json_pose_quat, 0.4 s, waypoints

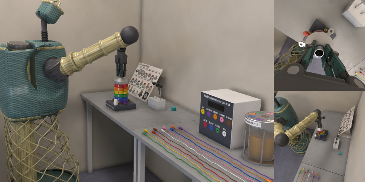R 604 -61 265, 0 0 -100, 29 -96 0, 26. Base. Camera -618 -2488 780, 48 85 -23, 87 -49 2
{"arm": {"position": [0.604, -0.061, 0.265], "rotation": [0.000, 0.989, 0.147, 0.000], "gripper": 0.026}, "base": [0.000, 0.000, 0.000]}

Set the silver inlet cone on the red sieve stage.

{"arm": {"gripper": 0.040}, "base": [0.000, 0.000, -0.001]}
